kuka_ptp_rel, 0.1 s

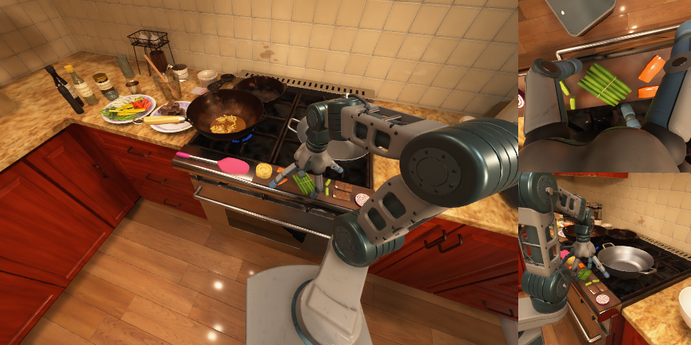R joints 33 -52 -12 131 0 61 5, 435 -13 968, -1 0 -100, 97 24 -1, 104, tips 0 -61 158, 124 0 138, 0 61 158, -124 0 138. Torso joints 563. Base. Camera 17 161 1529, 63 -2 -78, -3 -100 0

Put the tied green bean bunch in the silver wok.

PTP_REL {A1 0.04, A2 -0.04, A3 -0.03, A4 0.29, A5 -0.01, A6 -0.26, A7 0.02}
